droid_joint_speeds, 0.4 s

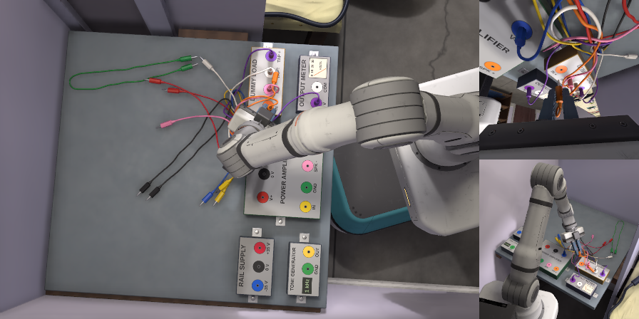R joints 8 33 116 145 -60 -24, 432 -163 115, -43 -44 -79, 68 -73 4, 11. Torso joints 507. Base. Camera 551 51 1427, -2 -9 -100, -96 27 -1

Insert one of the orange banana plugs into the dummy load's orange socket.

[0.05, 0.16, -0.04, -0.05, 0.05, 0.00, 1.00, 0.000, 0.000, 0.000, 0.000]
